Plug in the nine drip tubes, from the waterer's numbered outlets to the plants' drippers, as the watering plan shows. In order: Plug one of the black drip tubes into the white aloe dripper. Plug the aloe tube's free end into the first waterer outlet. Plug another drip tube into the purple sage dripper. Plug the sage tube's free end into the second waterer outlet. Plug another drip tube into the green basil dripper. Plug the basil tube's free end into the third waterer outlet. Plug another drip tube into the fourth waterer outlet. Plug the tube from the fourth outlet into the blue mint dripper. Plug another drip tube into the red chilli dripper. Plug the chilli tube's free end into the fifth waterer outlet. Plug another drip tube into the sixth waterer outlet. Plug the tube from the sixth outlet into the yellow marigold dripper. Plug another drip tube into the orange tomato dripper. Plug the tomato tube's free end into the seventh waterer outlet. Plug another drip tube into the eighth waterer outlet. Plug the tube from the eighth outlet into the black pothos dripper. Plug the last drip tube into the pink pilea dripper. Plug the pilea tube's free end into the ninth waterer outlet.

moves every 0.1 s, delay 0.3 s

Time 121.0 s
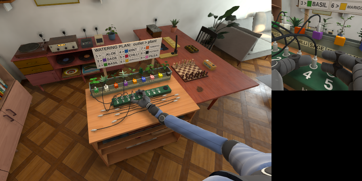C546 R500708437438509578577486563022t500477659i515521660m485521660e624662297

R507464479504496481500e534466506
R481470475504495481500
R462478471503495481500
R452483470503494482500
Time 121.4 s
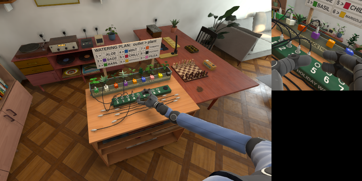C546 R512696428439521576568466564023t500477658i515522660m485522660e644648295

R451486470503493482500e485502520
R452486471503493482500e481502524
R452487471502493482500e477504524
R450488470502492482500e473505526
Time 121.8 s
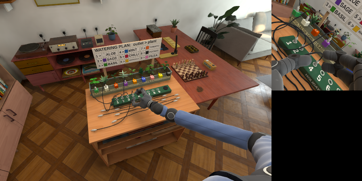C546 R497688416441534573551446567022t500477659i515522660m485522660e646644300

R453488472502491482500e471504528
R463491478502491482500e475499528
R475493485504489482500e482491528
R487495493512482476500e494480529
